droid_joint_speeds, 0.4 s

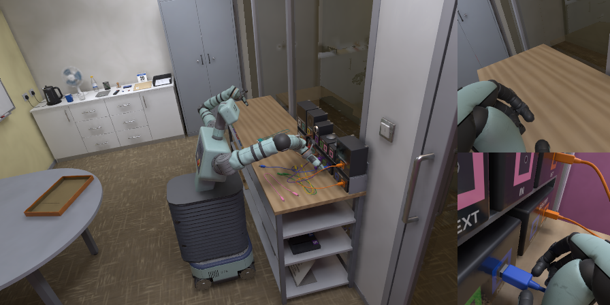R joints 130 46 -121 91 -138 97 -34, 686 -213 28, 57 -1 -82, -2 -100 0, 10, tips 14 22 91, 15 55 92, 6 36 55. L joints 141 129 -84 131 -156 132 -114, 423 482 242, 52 -5 -85, -10 -100 0, 15, tips 14 -20 91, 14 -59 92, 6 -36 62. Torso joints 94. Base. Camera 14 -1529 1013, 9 87 -49, 98 -18 -13

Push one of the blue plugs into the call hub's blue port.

[0.01, 0.03, -0.01, 0.09, -0.03, 0.00, 0.05, 0.89, 0.000, 0.000, 0.000, -0.002, 0.001, 0.000, -0.002, 0.002, 0.011, 0.00, 0.00, 0.00, 0.00, 0.00, 0.00, 0.00, 0.81, 0.000, 0.000, 0.000, 0.000, 0.000, 0.000, 0.000, 0.000, 0.000, 0.000, 0.000, 0.000, 0.000]
